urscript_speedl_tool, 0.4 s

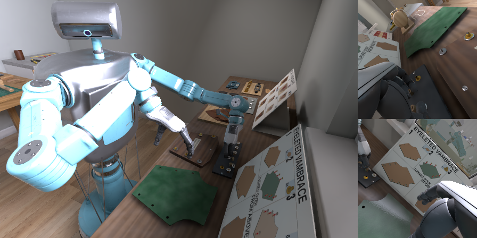R -15 366 473, 0 100 -1, 90 -1 -43, 96, tips 15 -12 123, 21 106 124, 4 106 125. L 215 538 651, 0 100 -1, 31 1 95, 13, tips 17 -28 107, 18 -67 107, 7 -44 74. Base. Camera 569, 1 49 87, 100 -1 0

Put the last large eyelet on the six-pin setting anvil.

speedl(in_tool([0.000, 0.000, 0.000, 0.00, 0.00, 0.00]), a=5) # right
rq_move(0) # right
set_thumb([0.000, 0.000, 0.000]) # right
set_index([0.000, 0.000, 0.000]) # right
set_middle([0.000, 0.000, 0.000]) # right
speedl(in_tool([-0.021, 0.004, 0.050, -0.02, 0.01, 0.03]), a=5) # left
rq_move(221) # left
set_thumb([0.000, 0.000, 0.000]) # left
set_index([0.000, 0.000, 0.000]) # left
set_middle([0.000, 0.000, 0.000]) # left
set_base([0.000, 0.000, 0.000])
